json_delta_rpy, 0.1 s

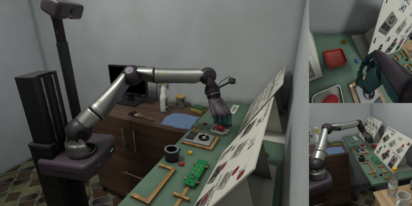R 684 160 78, 9 11 -99, 41 -91 -6, 0, tips 18 35 106, 19 56 108, 7 45 63, -10 42 56, -22 41 51. Base. Camera 630 -694 501, -27 90 -34, 96 27 -6

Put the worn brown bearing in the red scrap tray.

{"arm": {"position": {"x": 16.7, "y": 2.4, "z": -2.9}, "rotation": {"roll": -1.5, "pitch": 0.9, "yaw": 5.1}}}
